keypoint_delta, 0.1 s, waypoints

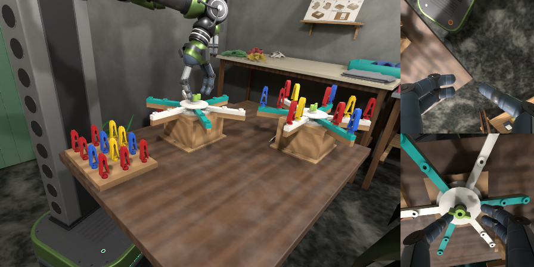R 3 212 767, 8 100 2, 71 -7 70, 50, tips 0 -34 146, 12 32 146, -12 33 146. L 57 148 1130, 0 100 0, -1 0 100, 37, tips 0 28 130, 12 -27 131, -12 -26 131. Base. Camera 354, 2 42 91, 100 -5 0

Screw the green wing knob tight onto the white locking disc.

R489501518500499493501499505t500499500i500500500m500500500 L500501501500500503499499494t500500500i500500500m500500500 B500500500
